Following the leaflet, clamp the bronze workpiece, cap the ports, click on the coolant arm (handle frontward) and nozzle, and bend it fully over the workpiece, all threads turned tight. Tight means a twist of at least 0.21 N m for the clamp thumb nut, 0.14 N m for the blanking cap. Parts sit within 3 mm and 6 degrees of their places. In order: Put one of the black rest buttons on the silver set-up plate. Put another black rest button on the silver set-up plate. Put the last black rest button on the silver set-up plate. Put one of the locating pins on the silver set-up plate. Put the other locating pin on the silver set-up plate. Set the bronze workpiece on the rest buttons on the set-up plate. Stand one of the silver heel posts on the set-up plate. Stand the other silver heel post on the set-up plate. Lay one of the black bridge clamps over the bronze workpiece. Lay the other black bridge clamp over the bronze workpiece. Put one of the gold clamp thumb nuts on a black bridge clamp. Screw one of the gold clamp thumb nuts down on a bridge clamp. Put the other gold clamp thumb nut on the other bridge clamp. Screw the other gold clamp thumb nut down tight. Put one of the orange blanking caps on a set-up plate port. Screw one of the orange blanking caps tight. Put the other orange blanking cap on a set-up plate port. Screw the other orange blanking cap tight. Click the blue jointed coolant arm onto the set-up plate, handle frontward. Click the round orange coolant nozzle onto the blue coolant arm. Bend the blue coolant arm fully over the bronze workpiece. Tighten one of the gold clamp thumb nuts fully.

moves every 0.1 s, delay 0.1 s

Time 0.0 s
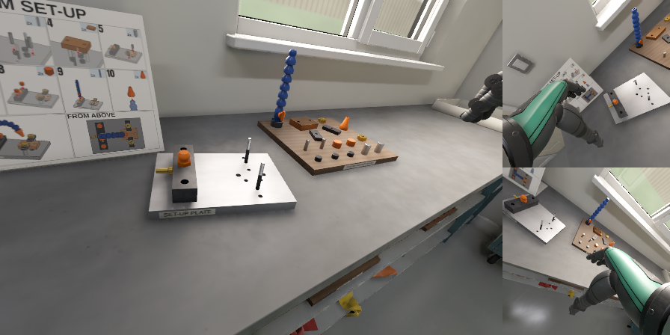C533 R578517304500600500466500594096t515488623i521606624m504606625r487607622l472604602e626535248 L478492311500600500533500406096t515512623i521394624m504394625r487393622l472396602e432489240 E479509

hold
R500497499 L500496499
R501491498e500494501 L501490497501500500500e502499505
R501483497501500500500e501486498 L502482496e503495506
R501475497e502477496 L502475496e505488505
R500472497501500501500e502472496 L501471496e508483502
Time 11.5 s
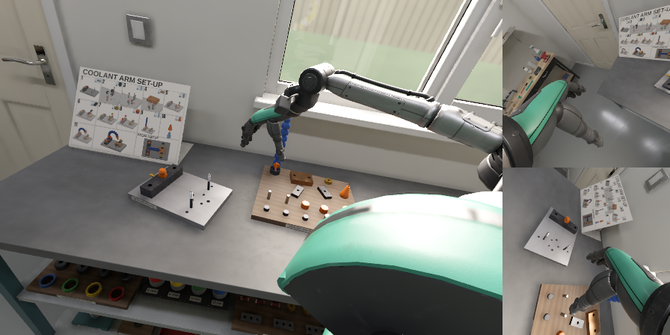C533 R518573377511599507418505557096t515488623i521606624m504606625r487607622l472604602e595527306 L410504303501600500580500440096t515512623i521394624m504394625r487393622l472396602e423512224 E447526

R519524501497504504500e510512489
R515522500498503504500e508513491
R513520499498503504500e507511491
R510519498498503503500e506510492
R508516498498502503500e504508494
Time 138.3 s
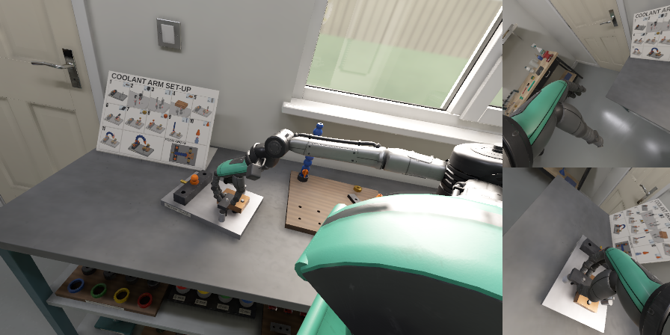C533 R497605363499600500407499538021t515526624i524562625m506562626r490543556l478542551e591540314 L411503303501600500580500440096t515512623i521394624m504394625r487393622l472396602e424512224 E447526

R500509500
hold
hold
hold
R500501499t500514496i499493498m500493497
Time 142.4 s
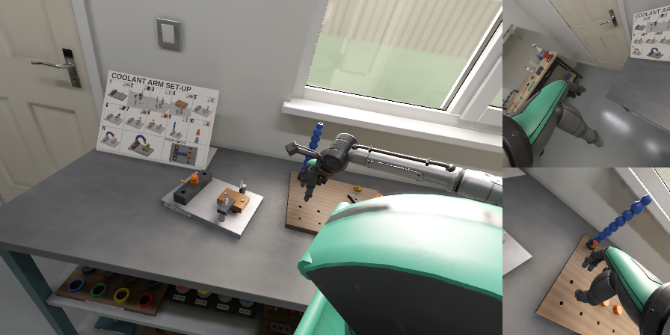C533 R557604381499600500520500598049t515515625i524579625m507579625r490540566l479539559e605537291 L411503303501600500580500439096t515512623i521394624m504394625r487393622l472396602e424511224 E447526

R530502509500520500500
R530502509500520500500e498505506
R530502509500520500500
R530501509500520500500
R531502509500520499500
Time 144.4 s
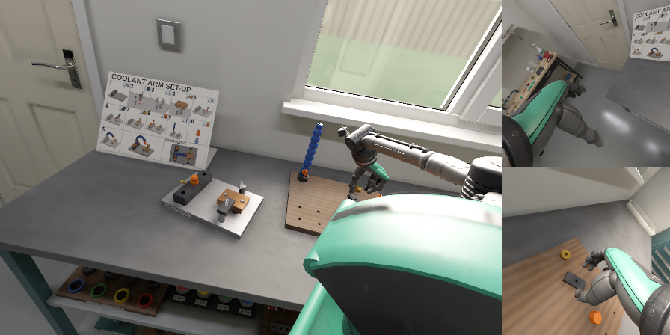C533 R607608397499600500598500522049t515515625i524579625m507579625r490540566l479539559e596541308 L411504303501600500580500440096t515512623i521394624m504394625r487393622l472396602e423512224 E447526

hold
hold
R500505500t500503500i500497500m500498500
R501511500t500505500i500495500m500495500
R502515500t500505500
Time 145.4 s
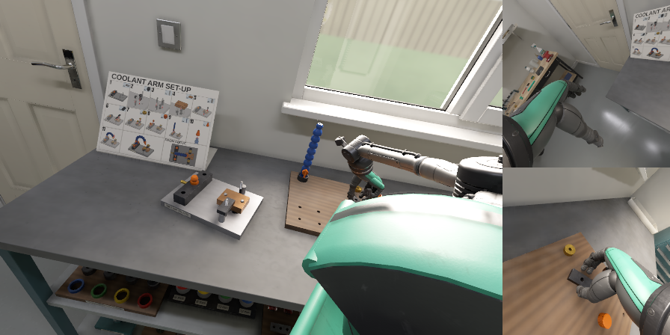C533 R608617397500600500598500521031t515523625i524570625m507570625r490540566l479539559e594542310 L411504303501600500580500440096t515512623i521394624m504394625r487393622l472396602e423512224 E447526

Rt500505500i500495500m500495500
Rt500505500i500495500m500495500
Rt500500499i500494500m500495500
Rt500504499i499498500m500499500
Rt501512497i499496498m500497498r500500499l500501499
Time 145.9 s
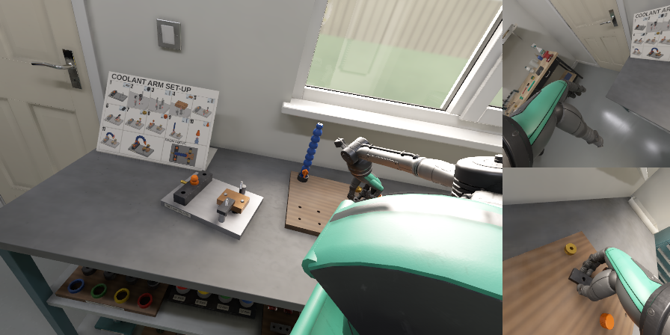C533 R608618397500600500598500521023t515526625i525564626m507564626r490540566l479539559e594542311 L411504303501600500580500440096t515512623i521394624m504394625r487393622l472396602e423512224 E447526

Rt502520495i498494498m499495498r500500497l501500497
Rt502520494i499492497m499493497
Ri499491497m499492497r500500497l501501497
Rt502517495i499490497r500500497l501501497
Rm500491497
Rr500500497l500500498
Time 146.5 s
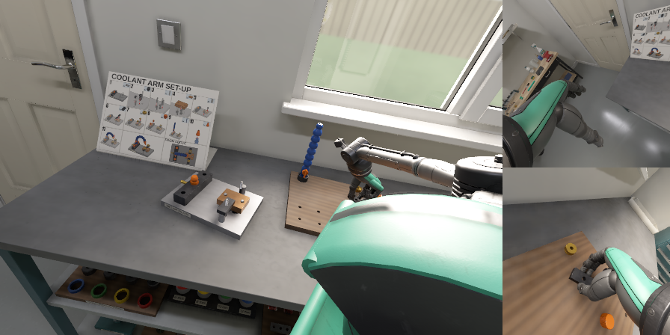C533 R608618397500600500598500521021t515529624i524565625m506565625r490540562l479540555e594542310 L411504303501600500580500440096t515512623i521394624m504394625r487393622l472396602e423512224 E447526

R500494500
R500485500r500501497l500500498
R496478499500496500500
R487478498500490500500
R478482497500485500500r499501499l500501499
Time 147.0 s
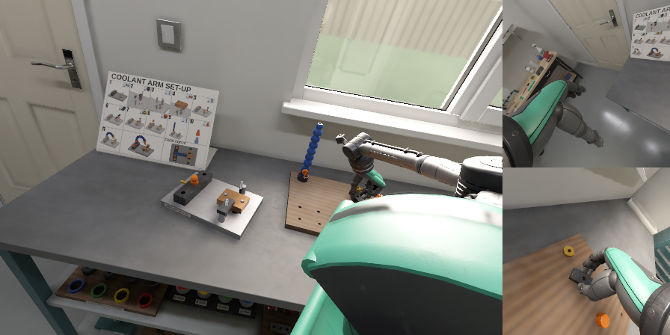C533 R607613397500600500597500523021t515529624i524565625m507565625r491541558l479540552e595541309 L411504303501600500580500440096t515512623i521394624m504394625r487393622l472396602e423512224 E447526

R474488497500482500500e509498486
R473492497500481500500e508500487
R473494497500480500500r500501499l500501499
R472495497500480500500
R472495496500480500500
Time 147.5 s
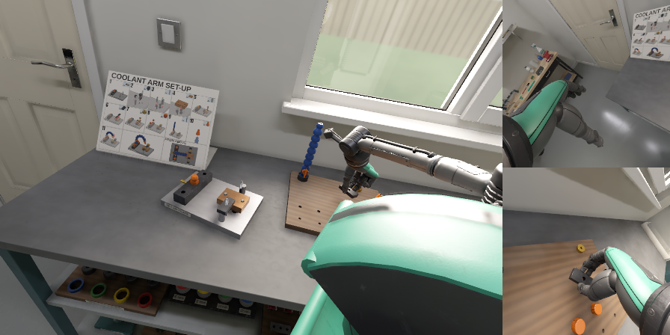C533 R595607395500600500586500551021t515529624i524564625m507565625r490542557l479541551e599540302 L411503303501600500580500440096t515512623i521394624m504394625r487393622l472396602e424511224 E447526

R472495496500480500500
R473494496500480500500
R472494497499480500500
R472494497499480501500
R471495497500479501500e503501494
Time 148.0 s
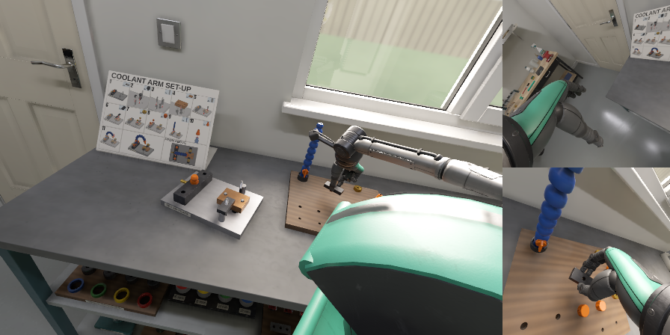C533 R581604393501600500563500578021t515529624i524564625m507565625r490542556l478542551e602538298 L411503303501600500580500439096t515512623i521394624m504394625r487393622l472396602e424511224 E447526

R472495496500480501500e504503493
R472495496500480500500
R472494496500480500500
R472495496500480500500
R472494497500480501500
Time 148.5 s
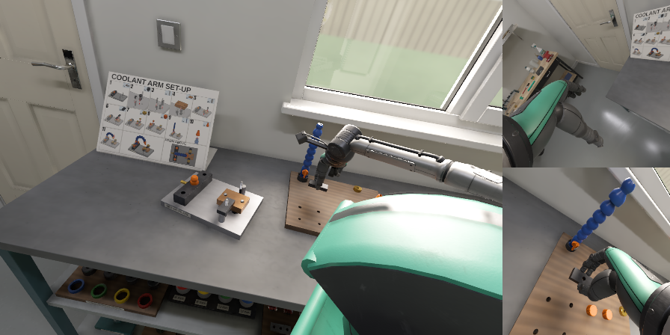C533 R566603392500600500532500595021t515529624i524564625m507565625r490542556l478542551e602539297 L411504303500600500580500440096t515512623i521394624m504394625r487393622l472396602e423512224 E447526

R472494497500480501500
R471494497500479500500
R471495496500479500500
R472495496500480500500
R473495497500480501500e497504506
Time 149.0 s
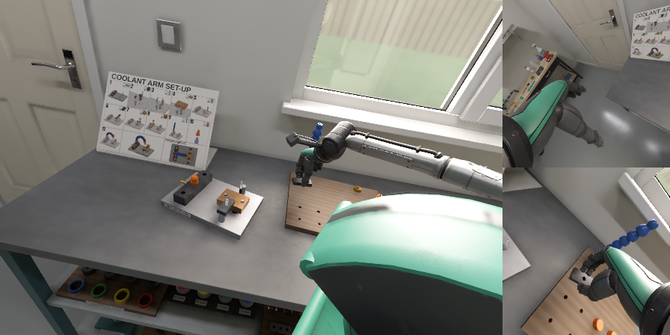C533 R552600390500600500496500600021t515529624i524564625m507565625r490542556l478542551e602538297 L411504303501600500580500440096t515512623i521394624m504394625r487393622l472396602e423512224 E447526

R472494497500480501500e497505506
R472494497500480500500
R472494496500480500500
R472495496500480500500
R472495496500480501500
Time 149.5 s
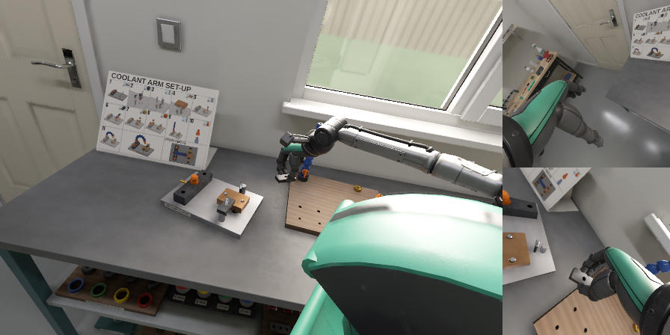C533 R538597388500600500462500592021t515529624i524564625m507565625r490542556l478542551e600539301 L411503303501600500580500440096t515512623i521394624m504394625r487393622l472396602e424511224 E447526

R471494497500480501500
R471494497500480500500
R472495497500480500500
R472495496500480500500
R472495496500480501500
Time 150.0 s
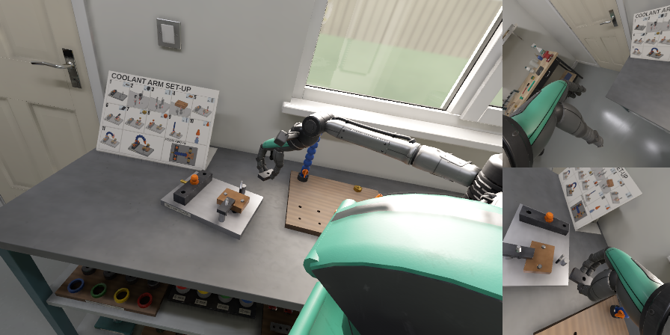C533 R524595387500600500432500573021t515529624i524564625m507565625r490542556l478542551e596540307 L411503303500600500580500439096t515512623i521394624m504394625r487393622l472396602e424511224 E447526

R472495496500480501500
R474498497500481500500
R476501497500483500500
R481506497500487500500
R488512498500491500500
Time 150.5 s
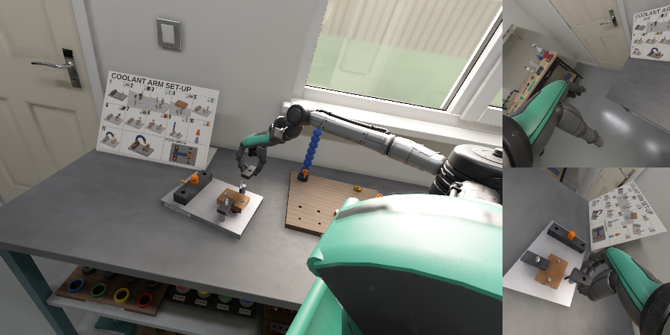C533 R510594385500600500412500547021t515529624i524564625m507565625r490542556l478542551e590542315 L411503303500600500580500440096t515512623i521394624m504394625r487393622l472396602e424512224 E447526

R494512499t501517495m499491495r500501499
R498507499
hold
R500500499
hold
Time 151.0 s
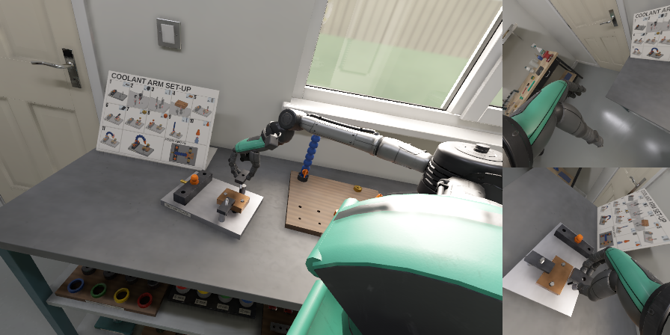C533 R507598385500600500408500539021t515529624i524564625m506565624r490543556l478542551e587542318 L411503303501600500580500440096t515512623i521394624m504394625r487393622l472396602e424511224 E447526

R500500500500499500500
R500499500
hold
hold
R500502500499500501500
R500504500
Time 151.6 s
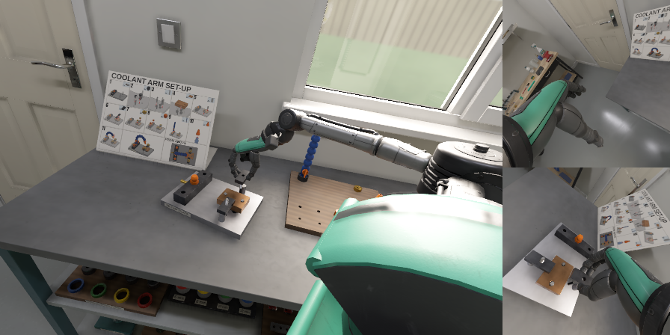C533 R507599385500600500408500539021t515529624i524564625m506565624r490543556l478542551e587542318 L411503303501600500580500440096t515512623i521394624m504394625r487393622l472396602e424511224 E447526

R500506499499500501500
R500505499
R500504500m500492497
R500503500
R500502500
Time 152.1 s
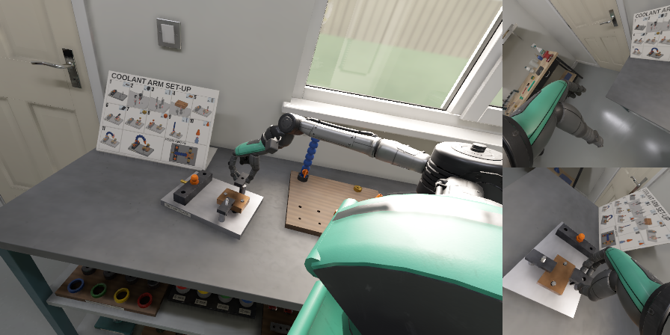C533 R506601385499600499408499539021t515529624i524564625m506565624r490543556l478542551e587542318 L411503303501600500580500439096t515512623i521394624m504394625r487393622l472396602e424512224 E447526

R500501499
hold
hold
hold
R500502500500501500500
R500505500
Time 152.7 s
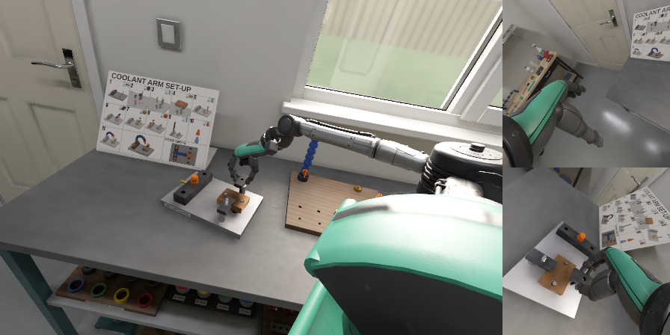C533 R506602384499600499408499539021t515529624i524564625m506565624r490543556l478542551e587542318 L411503303501600500580500440096t515512623i521394624m504394625r487393622l472396602e424511224 E447526

R500509500
R500510500
R501510500
R501508499
R500505499
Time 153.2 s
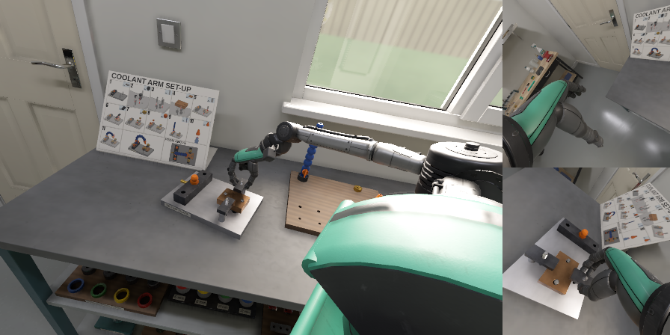C533 R507607385499600498408499540021t515529624i524564625m506565624r490543556l478542551e587542319 L411503303501600500580500440096t515512623i521394624m504394625r487393622l472396602e424511224 E447526

hold
R500499500
hold
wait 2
R500500500t501513497i499493498m500494498
R500501500t500504499i500497499m500498499
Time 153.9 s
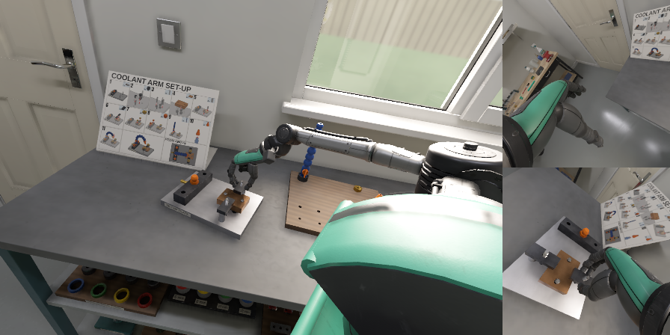C533 R507608385499600498408499539021t514529624i524564625m506565624r490543556l478542551e586542319 L411503303501600500580500440096t515512623i521394624m504394625r487393622l472396602e424511224 E447526

Rt500499500i500501500m500501500
R500500499t500499500i500502500
R500500499t500499500i500502500m500502500
R500499500t500498500i500503500m500502500
R500492500t500494500i500506500m500506500r500499501l500499501
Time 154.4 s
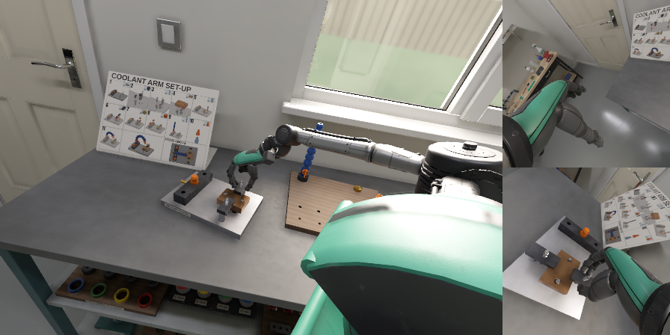C533 R506609385499600499408499539025t514526625i524566625m507567625r490543556l478542551e586542319 L411503303501600500580500440096t515512623i521394624m504394625r487393622l472396602e424511224 E447526

R501482500t501489500i500511500m500511500r500499502
R505472499500502500500t501491500r500499505l500499504e508503493
R511469499500505500500r500499504l500499504e510502490
R523475499500510500500i499502500r500499507l501499506
R536486498500514499500
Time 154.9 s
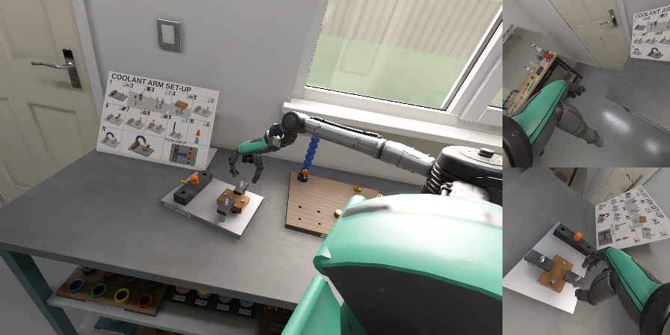C533 R509598385498600499410499544047t515516625i524578625m507578625r490541560l478540555e589543316 L411504303501600500580500439096t515512623i521394624m504394625r487393622l472396602e424512224 E447526

R545495497500517500500r500499505l501499504
R547499497500518500500m500500501l500500502
R548502497499519500500
R548503498499520499500
R549503500499520499500e514498473
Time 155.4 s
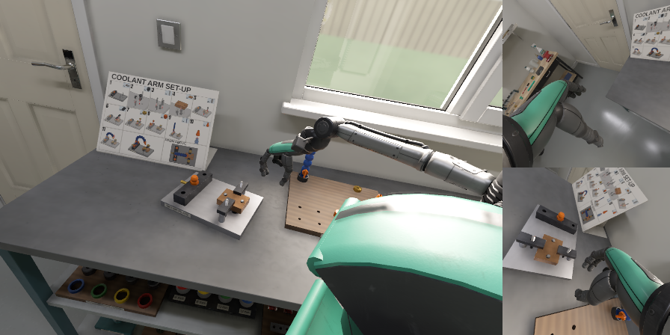C533 R532597383498600499428499569047t515516625i523578625m507578626r490540566l479539559e599541303 L411504303501600500580500440096t515512623i521394624m504394625r487393622l472396602e423512224 E447526

R549503501500519499500
R549503504500519500500
R550503507500519500500
R551503510500520499500
R551503513500520499500
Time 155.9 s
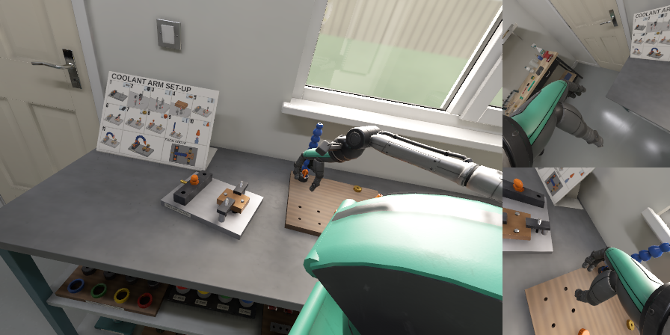C533 R557598385498600499455500589047t515516625i523578625m507578626r490540566l479539559e605539291 L411504303501600500580500439096t515512623i521394624m504394625r487393622l472396602e424512224 E447526

R550503516500519499500
R551503519500519500500e499500503
R551503522500519499500e498503507
R550502525500519499500
R549502526501519499500
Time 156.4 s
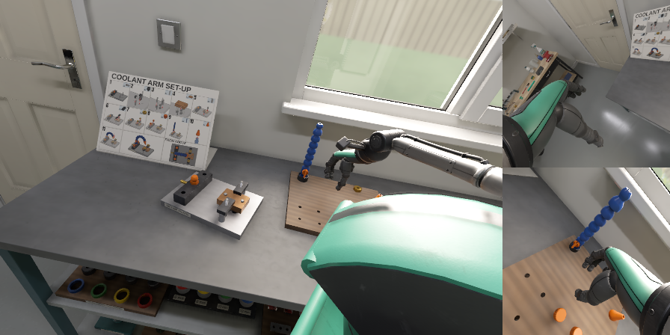C533 R582600395498600499488501599047t515516625i523578625m507578626r490540566l479539559e605538290 L411504303501600500580500440096t515512623i521394624m504394625r487393622l472396602e423512224 E447526

R549503526501518499500
R547504526501518499500
R545504526500517499500
R542506524501516499500
R537508522501514499500
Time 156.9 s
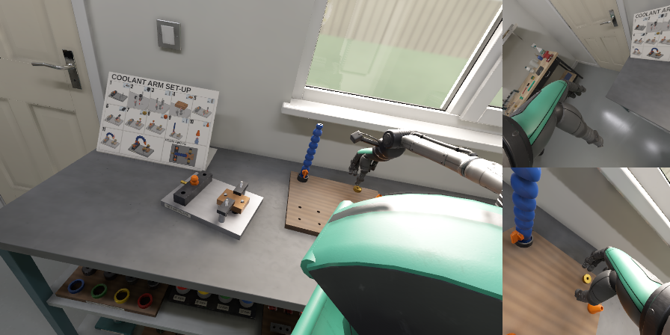C533 R607602408499600499519501598047t515516625i523578625m507578626r490540566l479539559e601539300 L411504303500600500580500440096t515512623i521394624m504394625r487393622l472396602e423512224 E447526

R526511515501510499500
R515512509500506499500
R506509504
R501504502
hold
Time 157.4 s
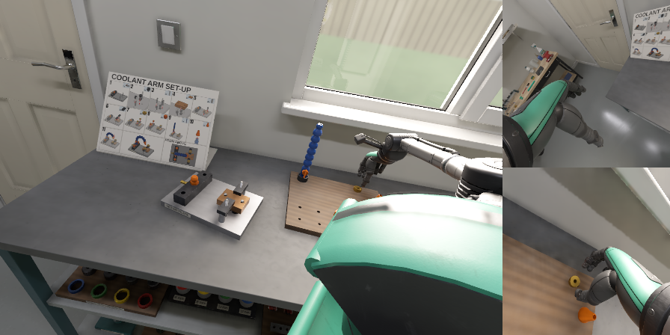C533 R617607414499600499531501595047t515516625i523578625m507578626r490540566l479539559e595542309 L411504303501600500580500440096t515512623i521394624m504394625r487393622l472396602e423512224 E447526

hold
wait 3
R500505500t500505500i500495500m500494500
R500511501501500500500
R499515501t500505500i500495500m500494500
R499517500t500505500i500495500m500494500
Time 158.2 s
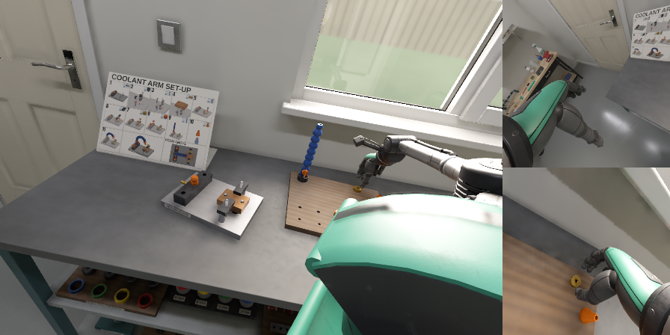C533 R616609414499600500531500595040t515519625i523574625m507574626r490540566l479539559e595543310 L411504303501600500580500440096t515512623i521394624m504394625r487393622l472396602e423512225 E447526

R500516500t500505500i500495500m500494500
R501513500t500505500i500495500m500494500
R500508500t500505500i500495500m500494500
R500506500t500505500i500495500m500494500
Rt500500499i500495500m500494500
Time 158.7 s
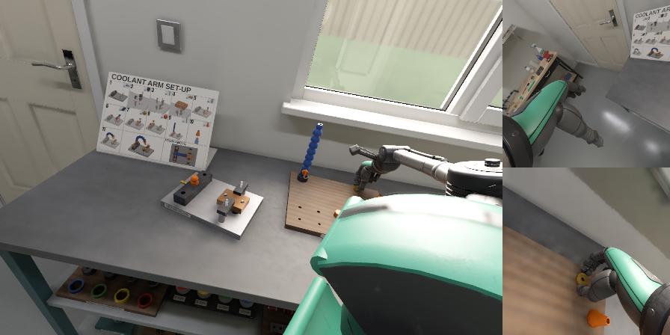C533 R616617414499600500531500595026t515525625i523567625m507565626r490540566l479539559e593545311 L411504303501600500580500440096t515512623i521394624m504394625r487393622l472396602e423512224 E447526

Ri500495500m500499500
Rt500502500i500499500m500498499
Rt500510498i500499499m500497498r500500499
Rt501515497i500497498m499494497r500500497l500500497
Rt501513497m499495498l501500497
